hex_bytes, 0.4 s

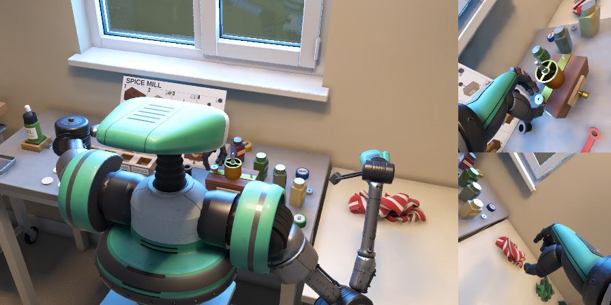R 398 813 1060, 32 89 32, 0 -34 94, 36, tips 15 12 124, 15 82 126, 7 44 74, -10 40 66, -21 39 60. L -53 954 1324, -2 100 1, -76 -1 -65, 33, tips 16 -23 124, 24 -70 125, 6 -71 125, -10 -40 66, -21 -39 60. Base. Camera 1064, 0 57 83, 100 0 0

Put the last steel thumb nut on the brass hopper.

800800800800800800A0D8008008008008008008008008008008008008008008007F6805736800800800A79800800800800800800800800800800800800800800800800800800
